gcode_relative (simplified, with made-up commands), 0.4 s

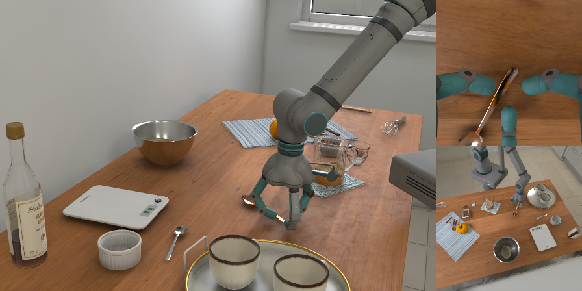R 147 518 12, 0 1 -100, -26 96 1, 40, tips 0 -30 161, 26 15 161, -26 15 161. Camera -813 1119 636, 85 -37 -36, -39 -92 3

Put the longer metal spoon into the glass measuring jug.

G91 G1 X0.2 Y-0.1 Z-11.8 A0.0 B0.0 C0.0 S40.2
